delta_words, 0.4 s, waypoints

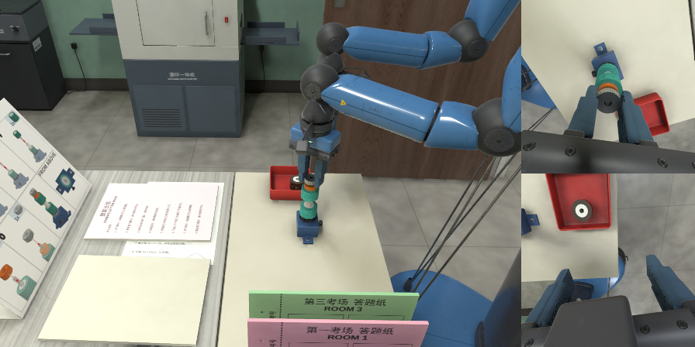R 163 575 980, 0 100 0, -12 0 99, 94. L 114 588 776, 0 100 0, -83 0 55, 28. Base. Camera 746, 0 60 80, 100 0 0

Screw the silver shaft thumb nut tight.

R right 0 tipaway 0 L right 1 away 1 cw 51 close 28 B500500500
